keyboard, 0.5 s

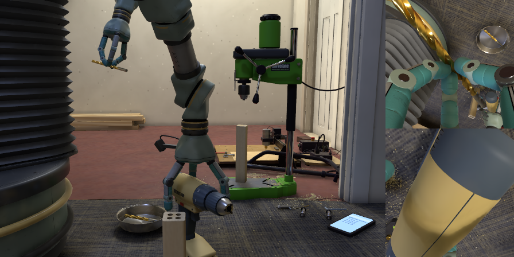R 3 284 767, 0 100 0, 83 0 56, 122, tips 0 -69 146, 60 34 147, -60 34 146. L -278 -29 1193, -24 93 -27, 62 36 70, 2, tips 0 14 146, 4 -5 145, -6 -4 144. Camera 458, 0 16 99, 100 1 0

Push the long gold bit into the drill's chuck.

R> f1 x39 thumb 0 27 2 index -19 -10 2 middle 20 -11 1 L> z22
